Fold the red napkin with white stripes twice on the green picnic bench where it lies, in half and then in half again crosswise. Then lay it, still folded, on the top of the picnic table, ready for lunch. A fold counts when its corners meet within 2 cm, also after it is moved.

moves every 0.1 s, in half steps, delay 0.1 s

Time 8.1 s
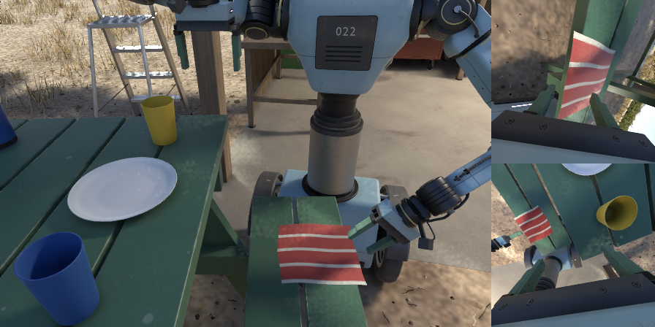C534 R481559431499600500404499527110e436518488 L566665400429571505430429506067e668601428

L487540502
L481534503
L474522502
L472508503500500500495
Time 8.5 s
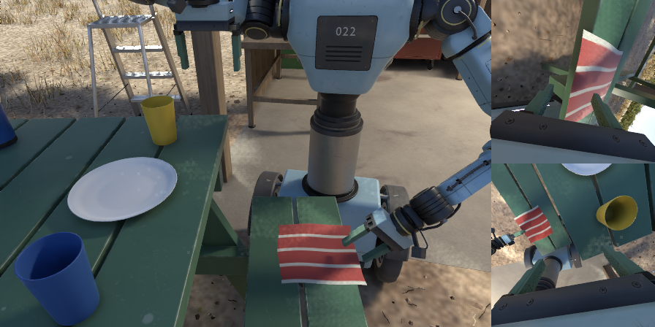C534 R481559431499600500404499527110e436518488 L563673400429571505430429505072e662605429

L483496502
L498490501500500500482
L506486499
L506488499500500500478
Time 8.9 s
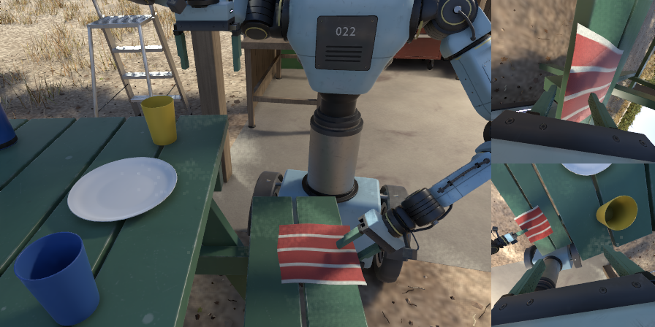C534 R481559431499600500404499527110e436518488 L560672401429570505430429505050e662605428

L506490499
L504494500500500500476
L504498498
L502500499500500500483
